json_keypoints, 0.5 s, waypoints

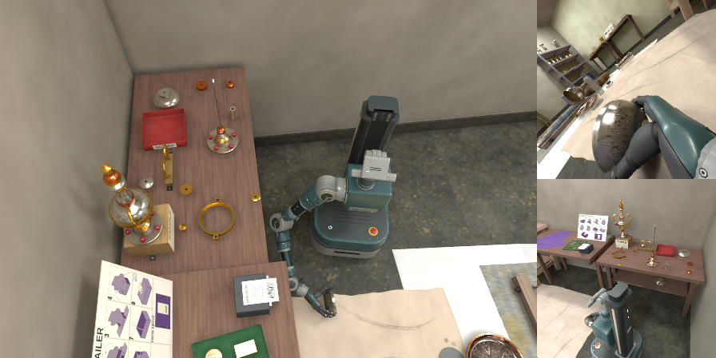R 461 -76 80, -20 95 -23, 98 21 1, 96, tips 15 -21 118, 21 114 120, 4 115 121, -13 111 119, -28 107 100. Base. Camera 1025 -344 2165, -52 -5 -86, -10 99 0
{"arm": {"points": [484.9, -190.5, 107.1, 404.0, -88.3, 79.3, 517.5, -64.1, 80.2], "thumb": [15.3, -21.0, 118.4], "index": [21.1, 113.9, 119.6], "middle": [4.1, 114.7, 120.7], "ring": [-12.5, 110.6, 119.3], "little": [-28.4, 107.3, 100.2]}, "base": [0.0, 0.0, 0.000]}

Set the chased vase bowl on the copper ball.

{"arm": {"points": [484.1, -189.0, 103.2, 403.1, -86.2, 78.0, 516.5, -62.1, 79.0], "thumb": [15.7, -7.2, 122.3], "index": [20.1, 95.9, 124.6], "middle": [4.1, 108.8, 121.7], "ring": [-12.6, 111.1, 118.8]}, "base": [-0.1, -0.1, 0.000]}
